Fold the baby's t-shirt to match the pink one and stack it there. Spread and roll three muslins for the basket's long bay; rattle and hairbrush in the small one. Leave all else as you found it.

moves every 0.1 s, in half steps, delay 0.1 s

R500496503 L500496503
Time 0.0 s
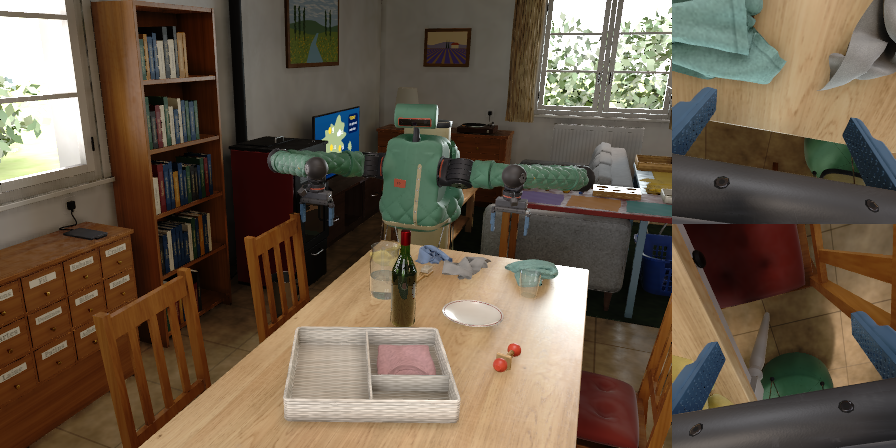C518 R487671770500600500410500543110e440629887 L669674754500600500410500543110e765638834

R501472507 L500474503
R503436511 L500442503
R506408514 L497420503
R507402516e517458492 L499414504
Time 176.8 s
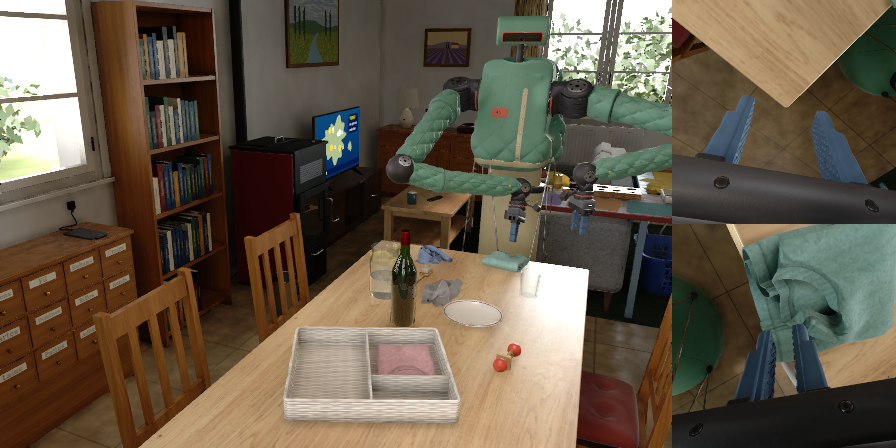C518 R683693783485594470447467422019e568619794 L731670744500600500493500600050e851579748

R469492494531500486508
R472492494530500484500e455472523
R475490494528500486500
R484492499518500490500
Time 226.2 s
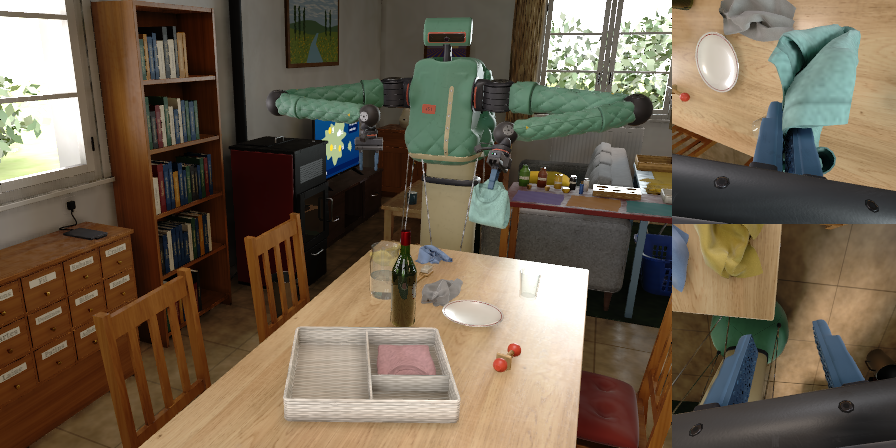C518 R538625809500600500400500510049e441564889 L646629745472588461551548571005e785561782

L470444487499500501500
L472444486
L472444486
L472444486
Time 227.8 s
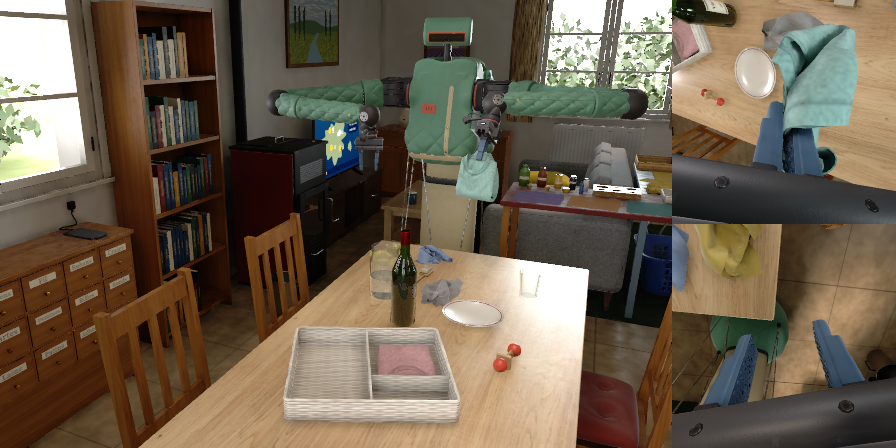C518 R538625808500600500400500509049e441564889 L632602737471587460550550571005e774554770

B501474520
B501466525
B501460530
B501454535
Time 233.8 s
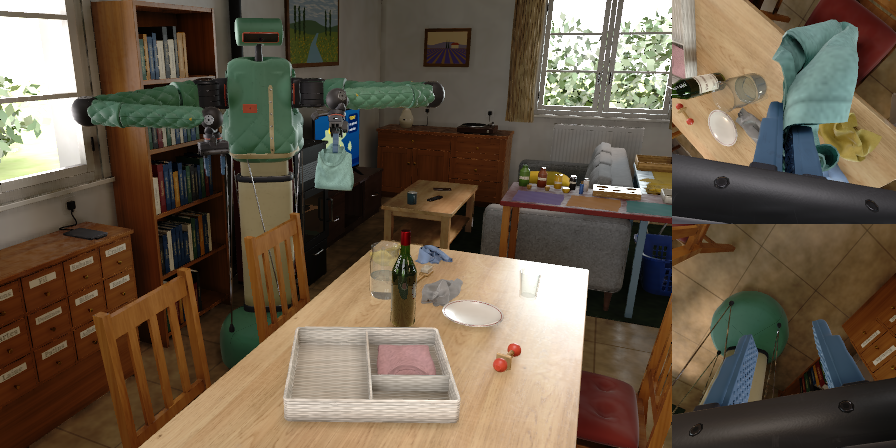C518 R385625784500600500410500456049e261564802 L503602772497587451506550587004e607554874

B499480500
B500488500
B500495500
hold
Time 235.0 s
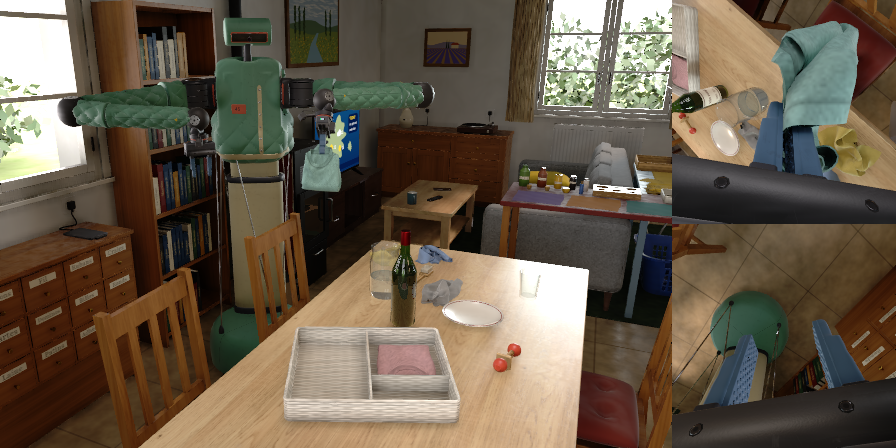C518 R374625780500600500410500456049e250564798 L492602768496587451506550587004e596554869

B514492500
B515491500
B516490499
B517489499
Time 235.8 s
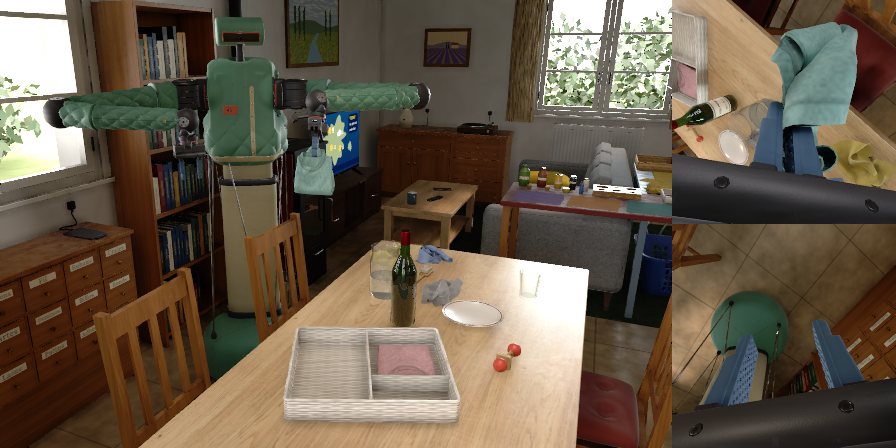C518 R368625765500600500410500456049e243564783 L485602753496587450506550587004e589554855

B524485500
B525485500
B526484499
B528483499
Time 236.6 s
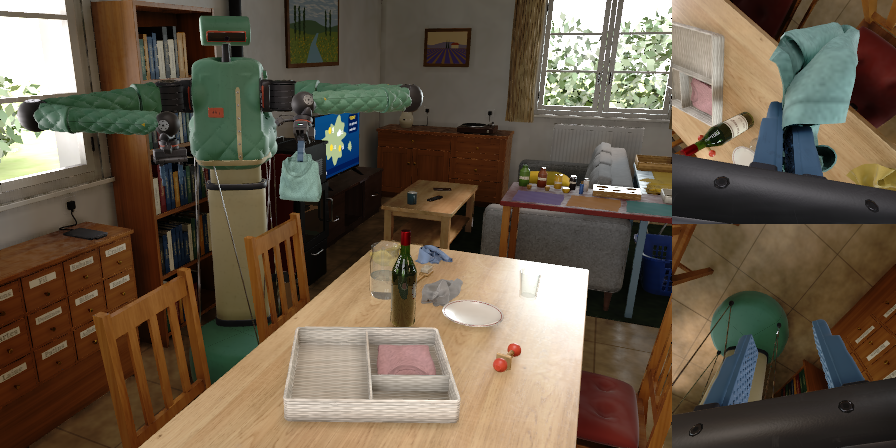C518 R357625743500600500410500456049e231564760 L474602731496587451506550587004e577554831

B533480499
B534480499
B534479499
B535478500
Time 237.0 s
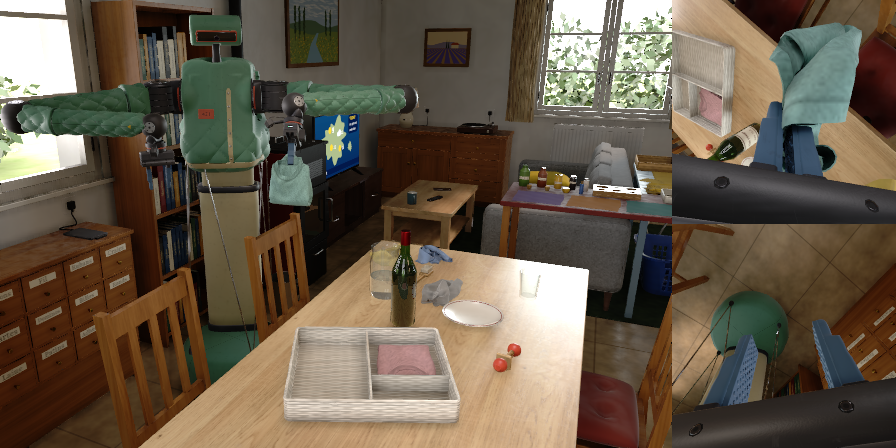C518 R349625729500600500410500457049e224564746 L467602717496587451507550587004e570554816

B536478500
B536478499
B537478499
B538477499
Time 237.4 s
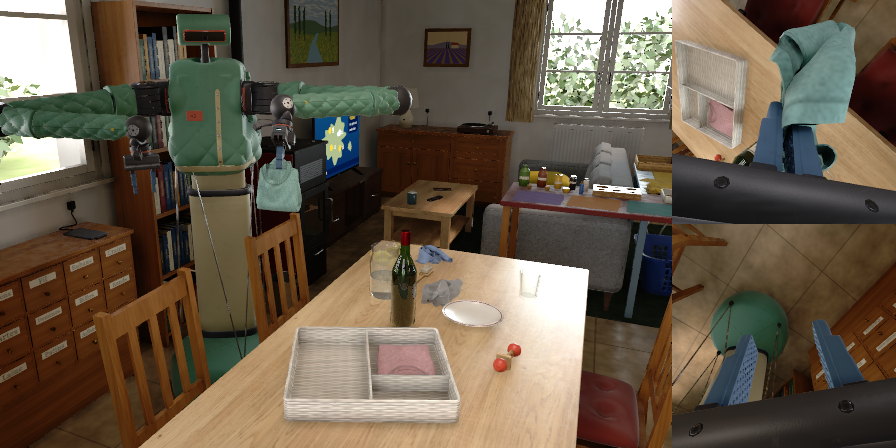C518 R340626711500600500410500457049e216564731 L458602698496587451507550587004e562554799

B538477499
B539476499
B539476499
B540476499
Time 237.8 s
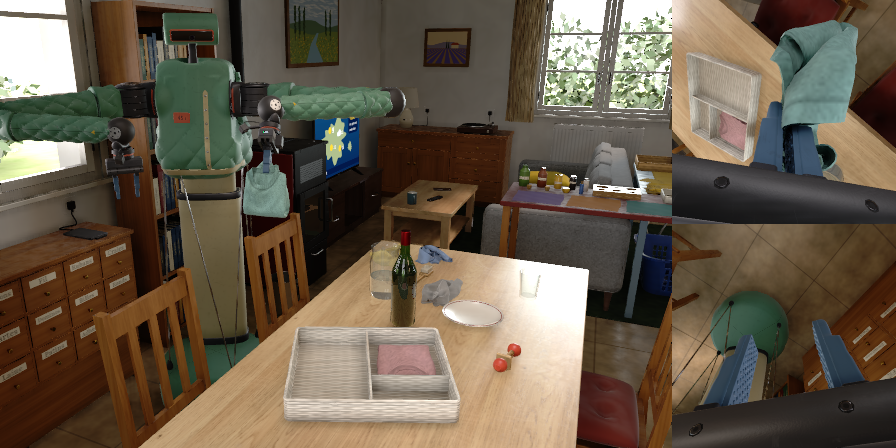C518 R332625694500600500410500457049e207564714 L449602681496587451507550587004e554554782

B541476499
B539476499
B540475499
B540476500
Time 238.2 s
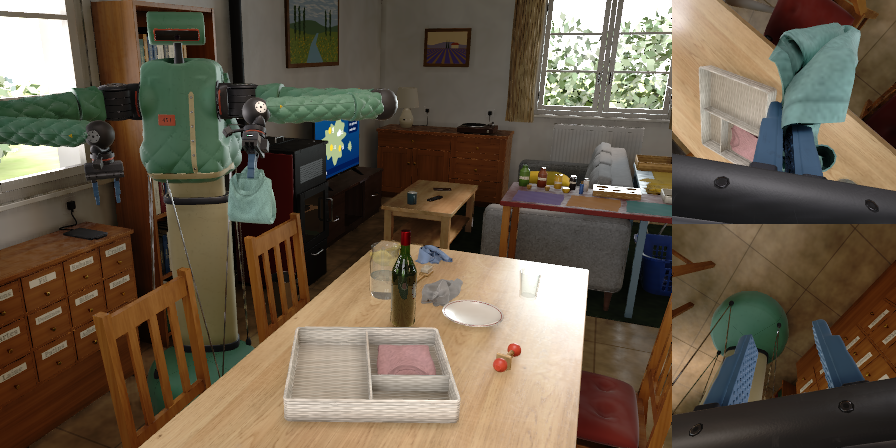C518 R322625676500600500410500457049e198564696 L440602663496587451507550587004e545554763

B541475500
B540475499
B541475499
B541476499
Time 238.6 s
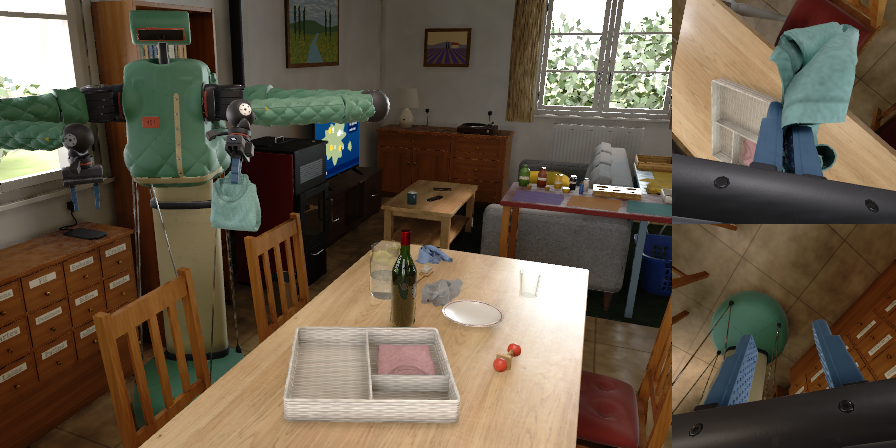C518 R313625659500600500409500457049e189564678 L430602645496587451507550586004e536554745

B540476499
B541475499
B541475499
B541475499
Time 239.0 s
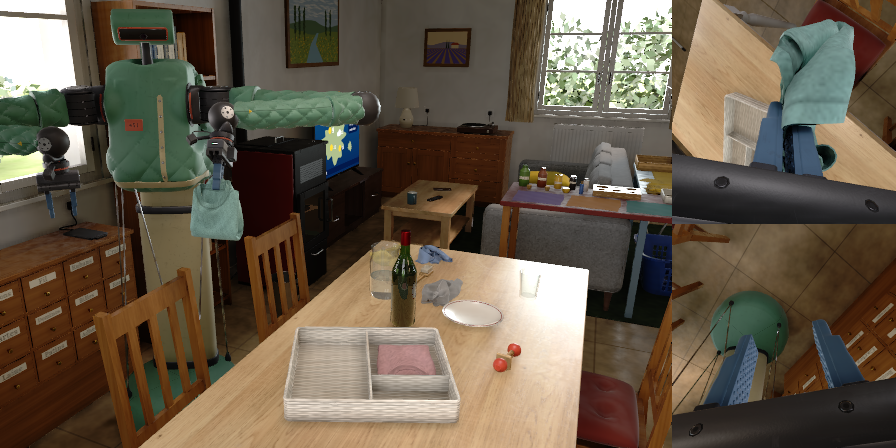C518 R304625640500600500409500458049e179564661 L421602626495587451508550587004e527554726

B540476499
B539476499
B538476499
B539476500
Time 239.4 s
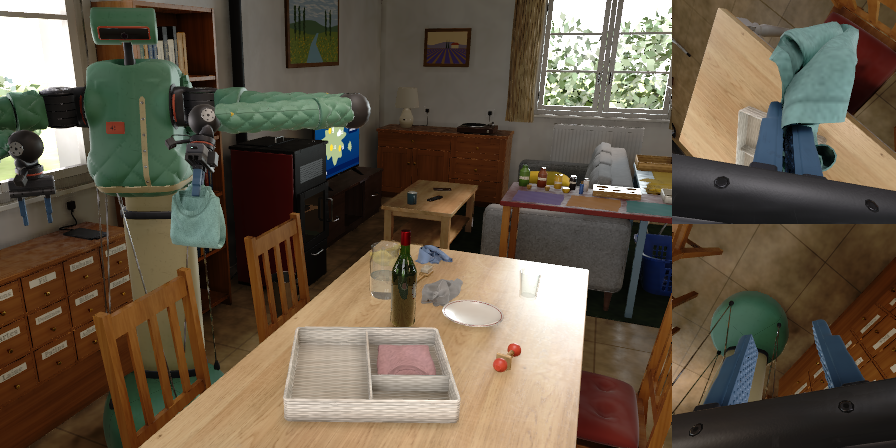C518 R294626622500600500409500458049e170564643 L411602608495587451508549587004e517554708

B539477500
B537478499
B536478499
B535478499
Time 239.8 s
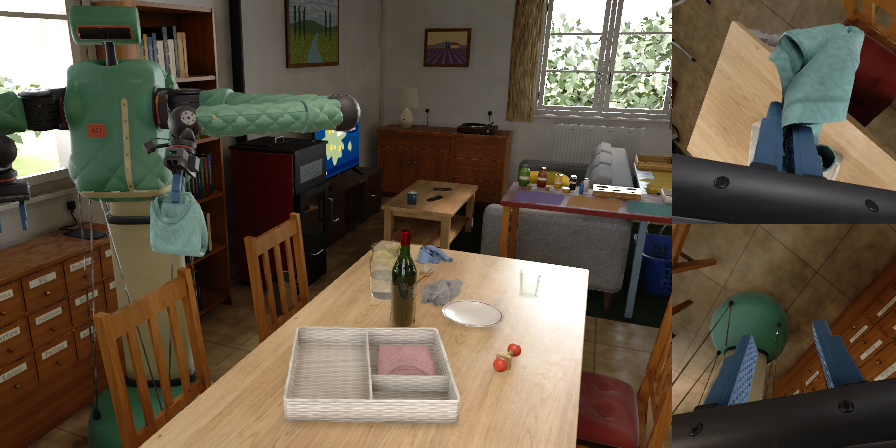C518 R285625605500600500409500458049e161564626 L402602591495587451508550586004e509554690

B535478499
B535479499
B535479499
B533480500
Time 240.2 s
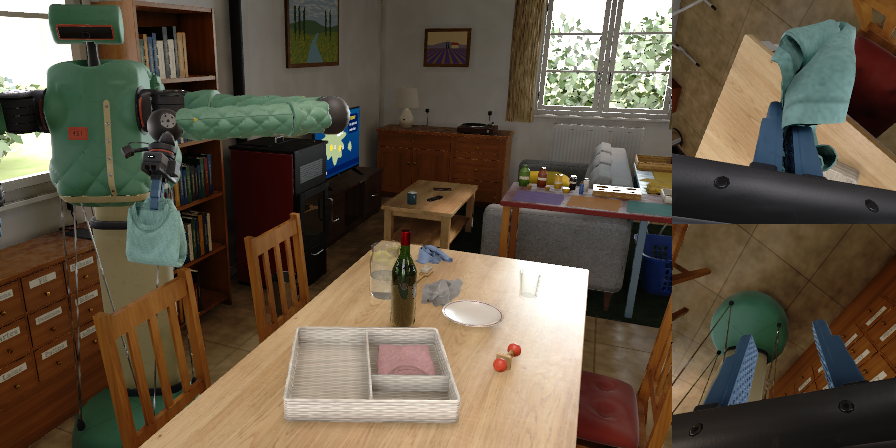C518 R277625590500600500409500458049e153564611 L394602575495587451508550586004e500554674

B532481500
B531481499
B530482499
B529482500
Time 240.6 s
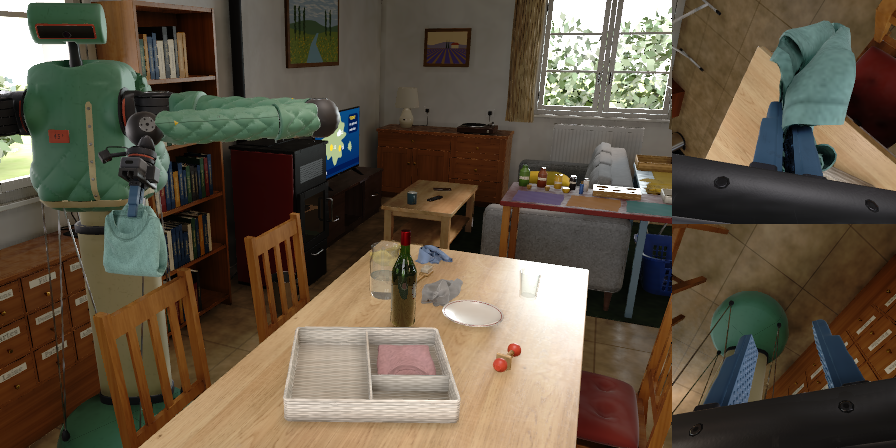C518 R269626575500600500409500459049e145564597 L386602560495587451508549586004e493554659

B528483500
B528483499
B526484499
B525485499
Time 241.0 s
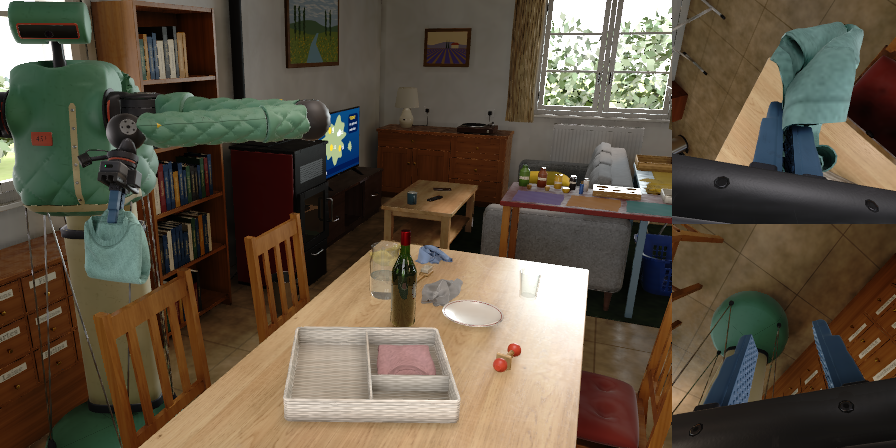C518 R262625562500600500409500459049e138564584 L379602547495587451509550586004e486554646

B523486500
B522486500
B522487500
B520488499
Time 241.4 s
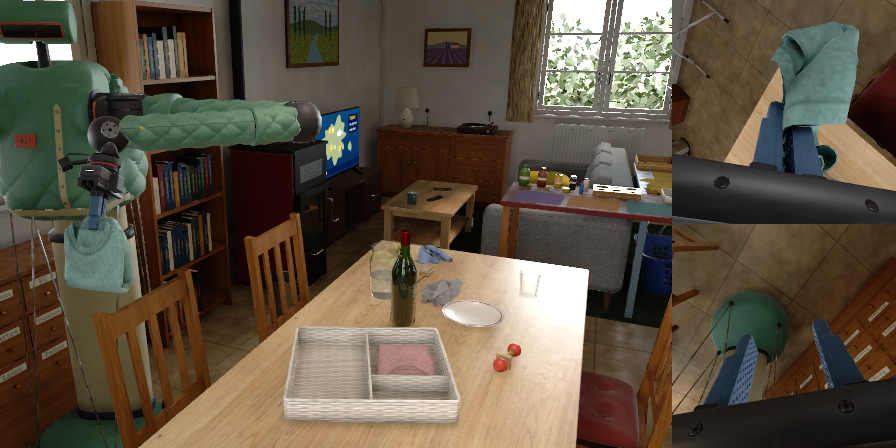C518 R257625552500600500409500459049e132564574 L374602536495587451509550586004e481554635

B518489499
B518489500
B516490500
B515491500
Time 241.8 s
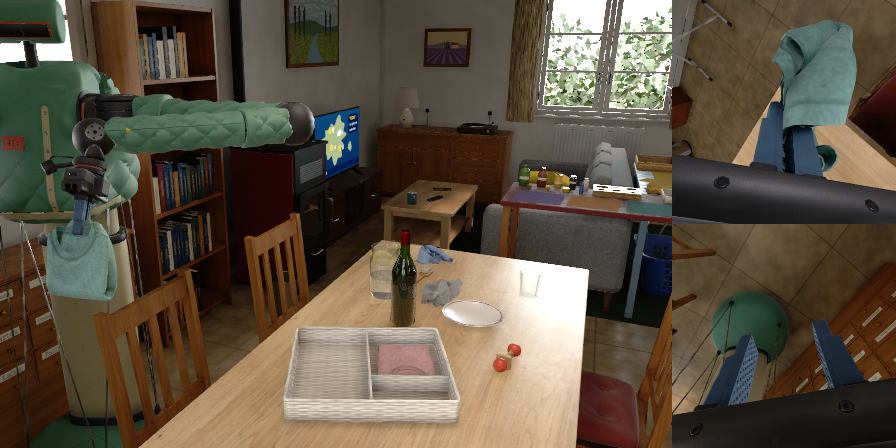C518 R252625543500600500409500459049e128564565 L369602528495587451509550586004e476554626

B513492499
B512493499
B510494500
B509494500
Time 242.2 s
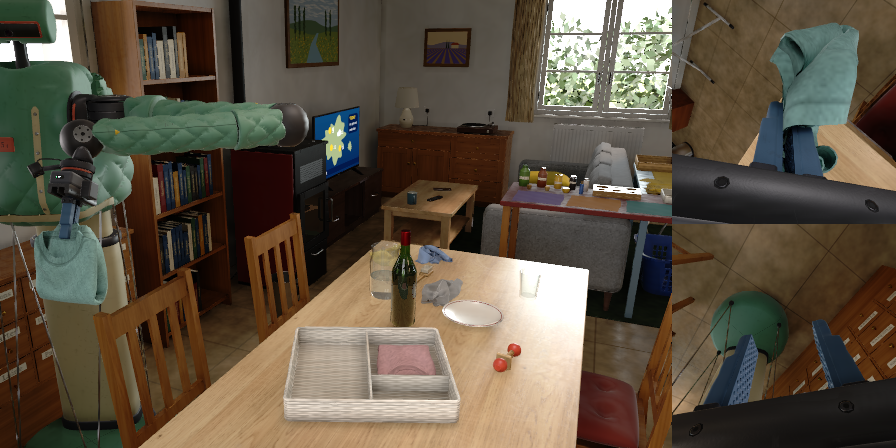C518 R249625538500600500409500459049e125564560 L366602522495587451509550586004e473554620

B508495500
B506496500
B505497500
hold
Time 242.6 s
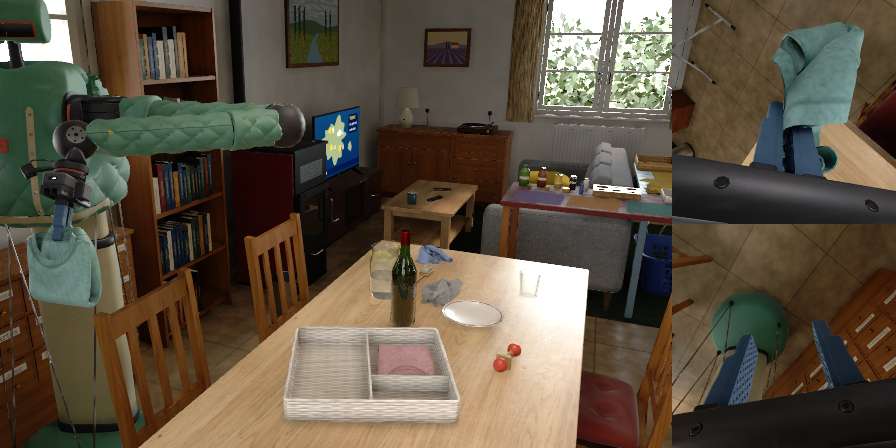C518 R247625534500600500409500459049e123564556 L364602518495587451509550586004e471554616

B501499500
hold
hold
hold
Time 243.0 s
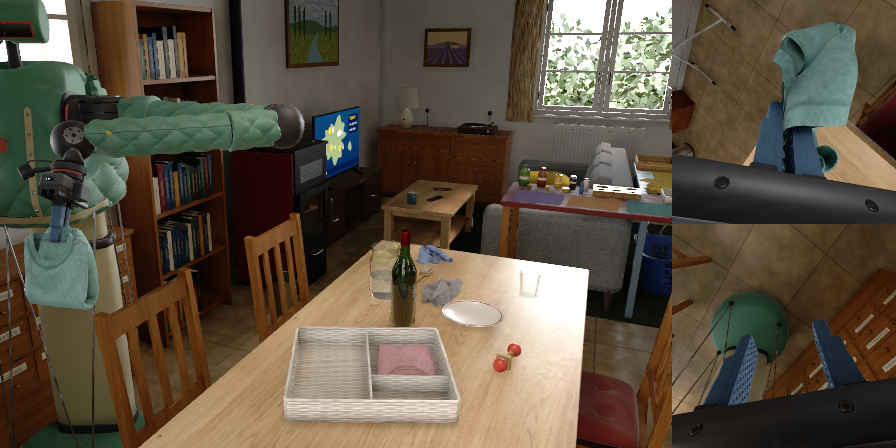C518 R246625533500600500409500459049e122564555 L363602517495587451509550586004e470554616

hold
hold
hold
hold
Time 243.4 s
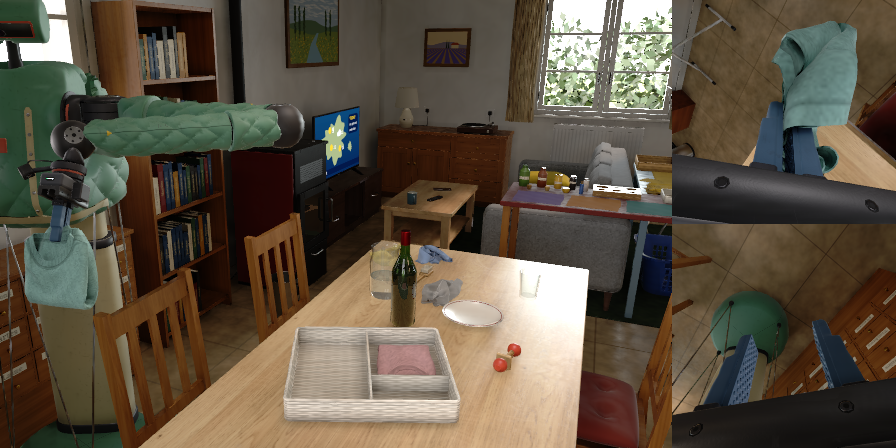C518 R246625533500600500409500459049e122564555 L363602517495587451509550586004e470554615

hold
hold
hold
hold
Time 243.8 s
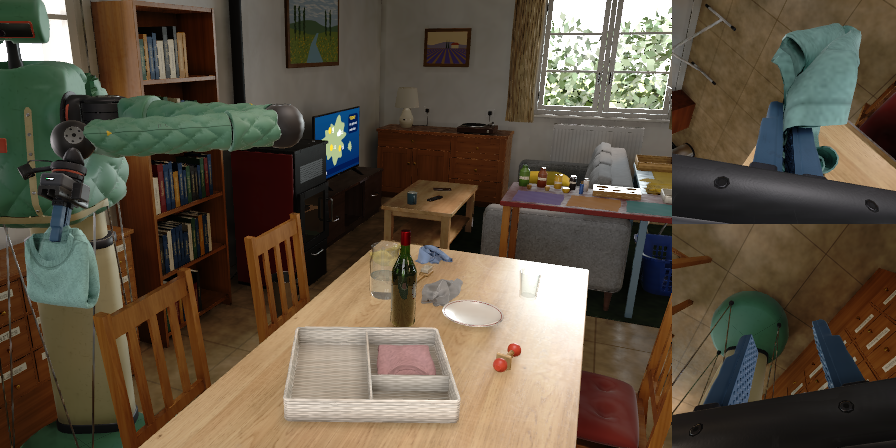C518 R246625533500600500409500459049e122564555 L363602517495587451509550586004e470554616

hold
hold
hold
hold
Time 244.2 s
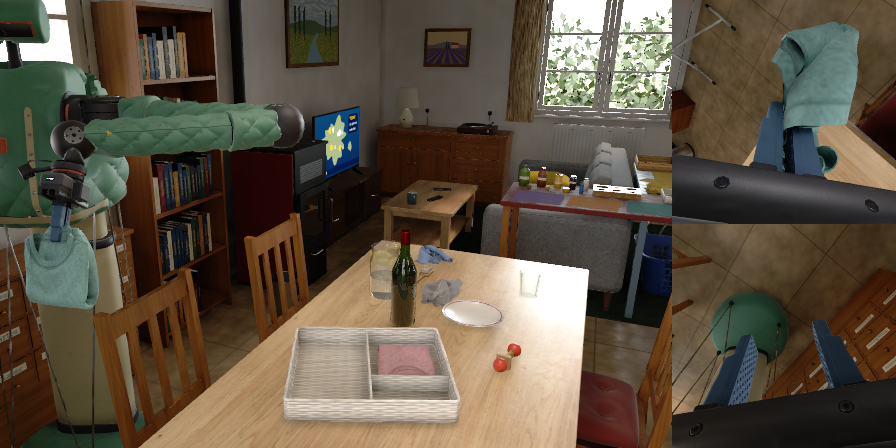C518 R246625533500600500409500459049e122564555 L363602517495587451509550586004e470554616

hold
hold
hold
hold
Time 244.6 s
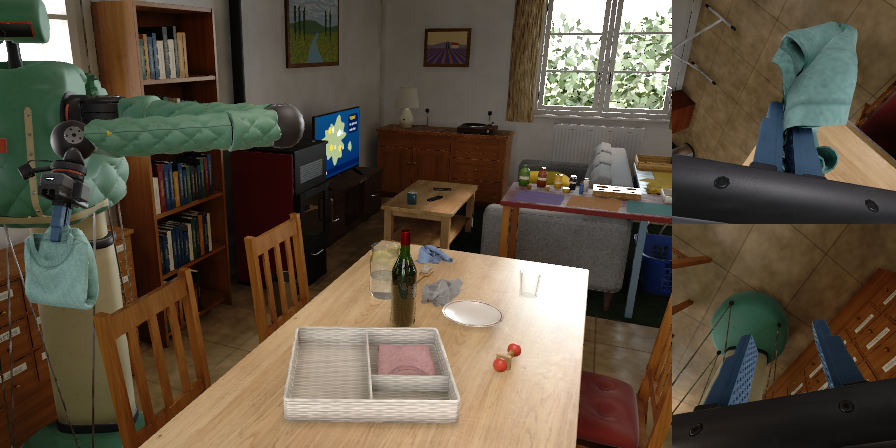C518 R246625533500600500409500459049e122564555 L363602517495587451509550586004e470554616

L501496504500498500500
L504496504500496500500
L511498506500494500500
L518498510500490500500
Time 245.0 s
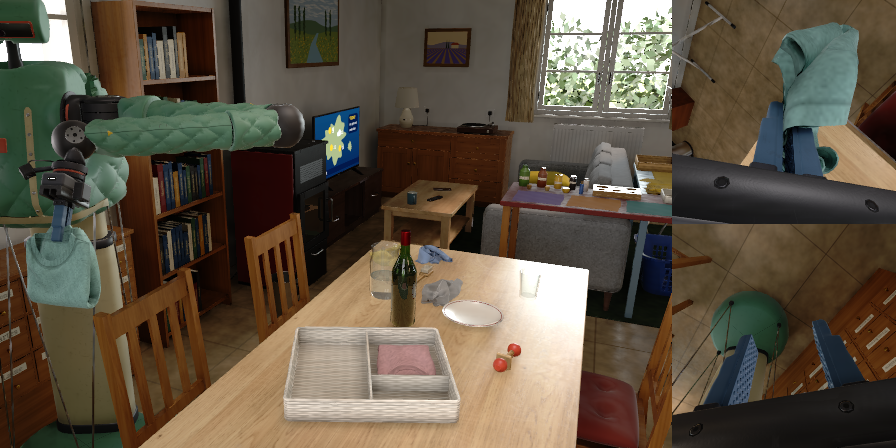C518 R246625533500600500409500459049e122564555 L364602518495587451507550587004e471554616

L527498513500486500500
L534498514500484500500
L541498516500480500500
L548498517499476499500
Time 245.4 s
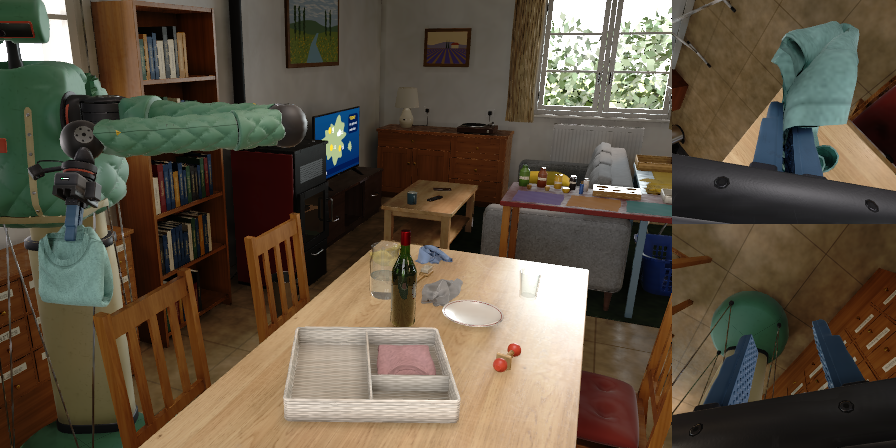C518 R246625533500600500409500459049e122564555 L371602520500587451498549587004e472555621

L557500520499472499500
L564500524500470500500
R500498503 L568500525500468500500
R506496503500498500503 L572500527501464499500
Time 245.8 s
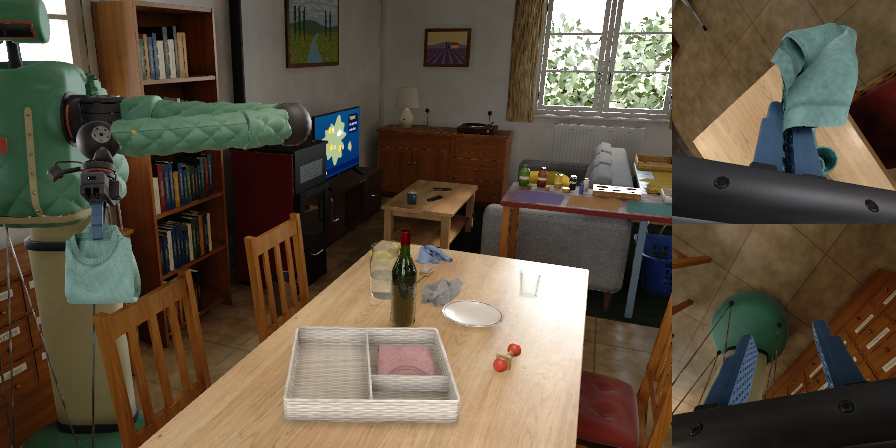C518 R246625533500600500409500459049e122564555 L384603524511587451480550584004e474555631

R513494501499496499500 L574500528501464499500
R518494501499494499500 L576502528500462500500
R525494503499494499500 L575502527500464500500
R534492503500492497500 L576500528500464497500
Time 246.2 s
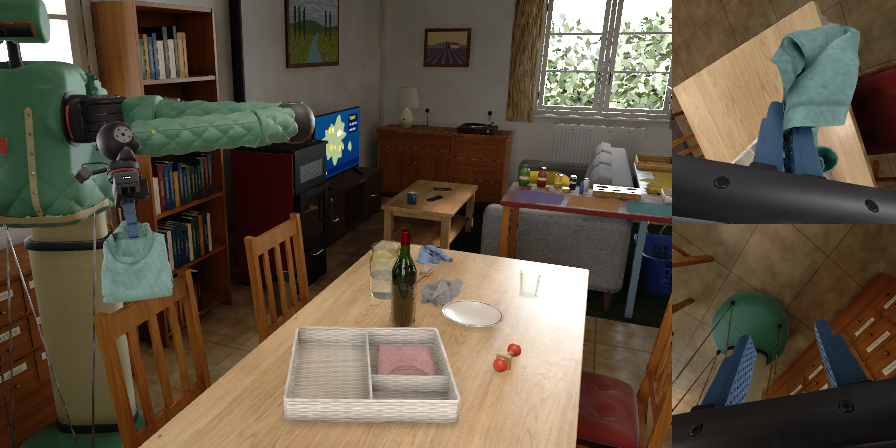C518 R250625533501600500410500456052e124564553 L401604529523587456458549576004e476556643

R544490501499490496500 L575498530500462497500
R549488501499488496505 L572500530500462500500
R558488501499486496500 L572500530500464500500
R564486501499484496503e559494452 L574500528500464500500
